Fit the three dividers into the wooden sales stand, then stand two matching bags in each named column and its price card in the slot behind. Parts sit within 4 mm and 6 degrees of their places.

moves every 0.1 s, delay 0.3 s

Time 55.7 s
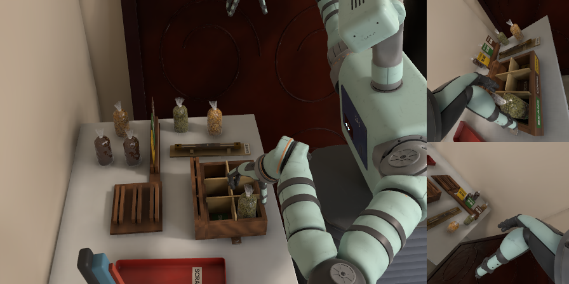C541 R523643559500600500400500491081t513490603i518589604m503590605e589645600 L520696437499600500577501436080t513507604i518413605m503414606e548656348

L504472453
L504477450
L504480449
L504482450
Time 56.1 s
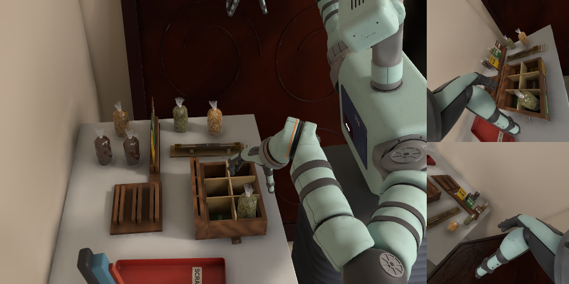C541 R523643559500600500400500491081t513490603i518589604m503590605e590645600 L521679424499600500577501436080t513510603i518411604m503411606e568644338

L504483453
L503486463
L502490474
L501495486
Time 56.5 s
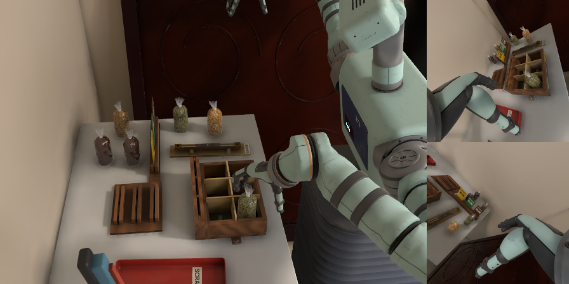C541 R523643559500600500400500491081t513490603i518589604m503590605e589645600 L522671402499600501577501436080t513510603i518411604m503411606e595633336

L501498495
hold
hold
hold
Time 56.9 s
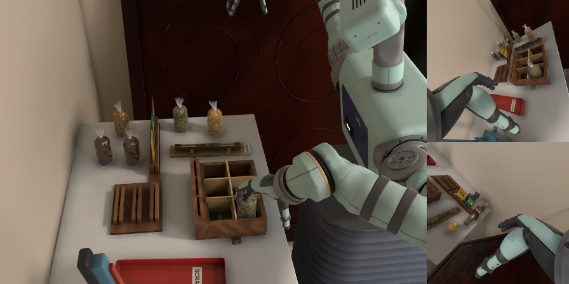C541 R523643559500600500400500491081t513490603i518589604m503590605e589645600 L522668393499600500577501436080t513510603i518411604m503411606e601630338

hold
hold
L501499501
hold
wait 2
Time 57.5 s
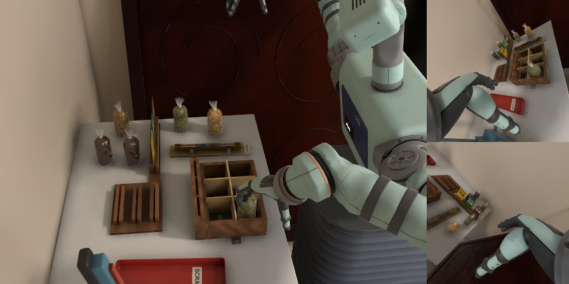C541 R523643559500600500400500491081t513490603i518589604m503590605e589645600 L522668393499600500577500436080t513510603i518411604m503411606e601630338

hold
R500499502499501500500
R498500504497502500500
R496501507496502501500
R493503511494503501500e498511502
R491505514492505501500e497517503
